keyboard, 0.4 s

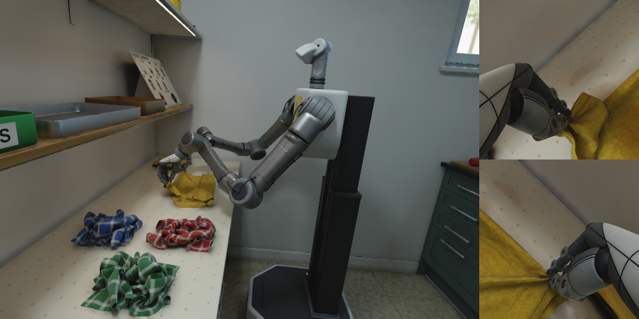R -291 469 1439, -4 100 0, -99 -4 -17, 0, tips 18 45 133, 26 56 136, 4 53 135, -12 52 131. L -298 436 1149, -4 100 0, 98 4 -18, 0, tips 18 -47 133, 26 -58 137, 7 -53 135, -12 -51 131. Base. Camera 1313, 2 26 97, 100 -7 0

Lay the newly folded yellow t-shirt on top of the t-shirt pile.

R> d1 r10 w1 L> d4 r13 s1 index -1 1 -1 middle 0 1 -1
